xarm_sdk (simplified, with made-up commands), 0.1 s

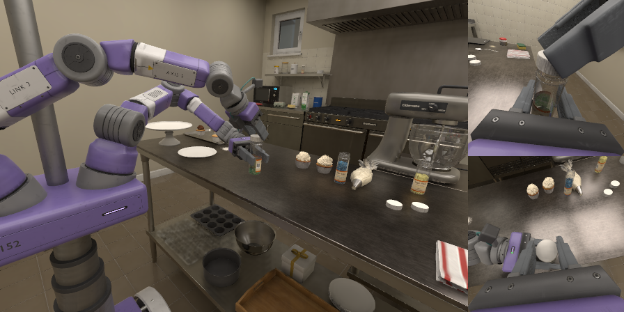R 311 490 211, 4 70 -71, 100 -5 1, 41. L 326 483 131, 94 -26 -20, -27 -96 0, 44. Camera 766 -74 361, -67 68 -30, 70 71 3
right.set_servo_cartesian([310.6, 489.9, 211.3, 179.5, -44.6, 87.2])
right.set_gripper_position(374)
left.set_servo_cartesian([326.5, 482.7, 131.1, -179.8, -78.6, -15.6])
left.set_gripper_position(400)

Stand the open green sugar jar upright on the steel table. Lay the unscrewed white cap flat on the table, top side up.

right.set_servo_cartesian([309.6, 489.6, 214.4, 179.9, -44.9, 87.1])
right.set_gripper_position(285)
left.set_servo_cartesian([328.4, 512.7, 104.5, -181.2, -78.2, -13.9])
left.set_gripper_position(310)
